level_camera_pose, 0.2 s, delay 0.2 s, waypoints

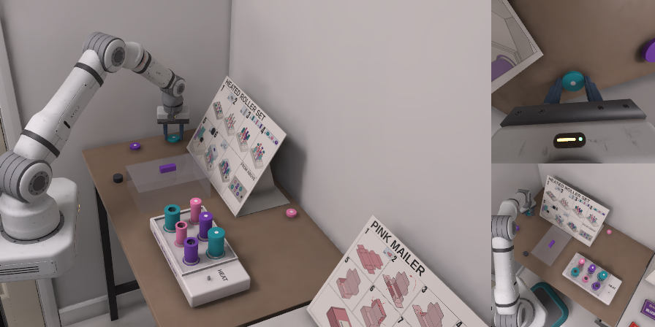R -206 1064 1748, -2 99 13, -99 0 -11, 43. Base. Camera 1085, 3 56 83, 100 -5 0
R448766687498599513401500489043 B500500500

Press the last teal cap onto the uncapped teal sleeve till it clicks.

R448758685498599514401499489033
